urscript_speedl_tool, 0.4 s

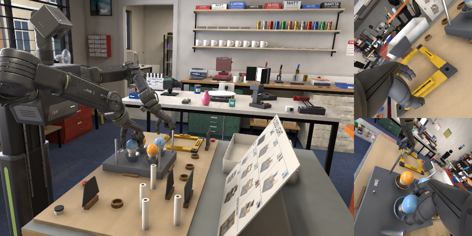R -166 366 958, -2 100 -2, 76 3 65, 45, tips 13 10 105, 20 68 105, 6 69 105, -8 34 54, -18 34 48. L -51 419 1270, 0 100 0, -97 0 26, 50, tips 12 -8 104, 20 -70 105, 5 -70 105, -8 -34 56, -18 -32 50. Base. Camera 476, 1 26 97, 100 -3 0

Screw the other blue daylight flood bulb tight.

speedl(in_tool([0.001, -0.001, -0.001, -0.01, 0.00, -1.70]), a=5) # right
rq_move(112) # right
set_thumb([0.000, 0.000, 0.000]) # right
set_index([0.000, 0.000, 0.000]) # right
set_middle([0.000, 0.000, 0.000]) # right
set_ring([0.000, 0.000, 0.002]) # right
set_little([0.001, -0.002, 0.005]) # right
speedl(in_tool([0.000, 0.000, 0.000, 0.00, 0.00, 0.00]), a=5) # left
rq_move(98) # left
set_thumb([0.000, 0.000, 0.000]) # left
set_index([0.000, 0.000, 0.000]) # left
set_middle([0.000, 0.000, 0.000]) # left
set_ring([0.000, 0.000, 0.000]) # left
set_little([0.000, 0.000, 0.000]) # left
set_base([0.000, 0.000, 0.000])
